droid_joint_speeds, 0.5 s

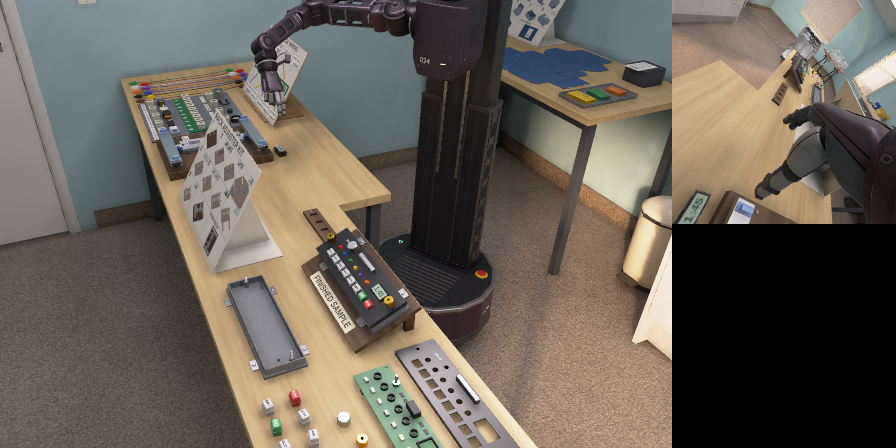R joints 58 87 -71 91 126 -55 -69, 418 -388 963, 4 4 -100, 55 83 6, 81, tips 13 -10 103, 20 89 104, 5 89 105, -9 33 55, -18 33 50. Torso joints 702. Base. Camera 1734 843 1707, -66 -50 -55, -60 80 0

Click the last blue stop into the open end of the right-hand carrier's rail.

done
